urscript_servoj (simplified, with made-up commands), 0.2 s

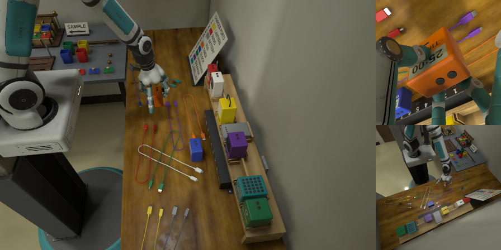R joints -32 22 128 -15 21 45, 447 218 149, 18 0 -98, 98 0 18, 40, tips 0 -28 146, 100 -32 140, 16 23 146, -16 23 145, -100 -33 140. Torso joints 702. Base. Camera 471 -574 906, 8 62 -78, 99 -12 1
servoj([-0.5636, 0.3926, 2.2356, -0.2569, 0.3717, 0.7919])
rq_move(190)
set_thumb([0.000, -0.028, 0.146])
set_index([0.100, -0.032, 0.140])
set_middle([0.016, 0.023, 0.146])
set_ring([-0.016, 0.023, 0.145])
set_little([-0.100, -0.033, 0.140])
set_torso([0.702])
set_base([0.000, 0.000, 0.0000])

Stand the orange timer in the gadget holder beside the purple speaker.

servoj([-0.5551, 0.3931, 2.2354, -0.2557, 0.3721, 0.7866])
rq_move(214)
set_thumb([0.000, -0.013, 0.139])
set_index([0.100, -0.033, 0.140])
set_middle([0.009, 0.011, 0.140])
set_ring([-0.011, 0.013, 0.141])
set_base([0.000, 0.000, -0.0002])
